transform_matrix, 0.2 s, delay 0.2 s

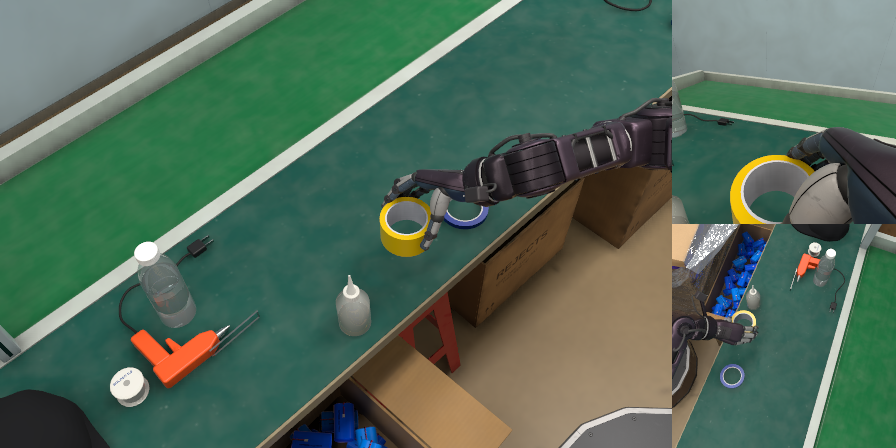R 496 -275 115, 50 34 -79, 62 -78 5, 71, tips 12 -2 105, 17 82 105, 3 81 105, -11 77 102, -23 79 90. Camera 498 317 923, 10 -59 -80, -99 -6 -8
matrix: 0.601 0.622 0.502 0.496 0.521 -0.781 0.345 -0.275 0.607 0.054 -0.793 0.115; gripper: 0.071; thumb: 0.012 -0.002 0.105; index: 0.017 0.082 0.105; middle: 0.003 0.081 0.105; ring: -0.011 0.077 0.102; little: -0.023 0.079 0.090

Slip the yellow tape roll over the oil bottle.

matrix: 0.517 0.733 0.442 0.544 0.606 -0.678 0.416 -0.214 0.605 0.053 -0.794 0.174; gripper: 0.055; thumb: 0.012 0.022 0.106; index: 0.017 0.063 0.107; middle: 0.003 0.074 0.105; ring: -0.011 0.074 0.102
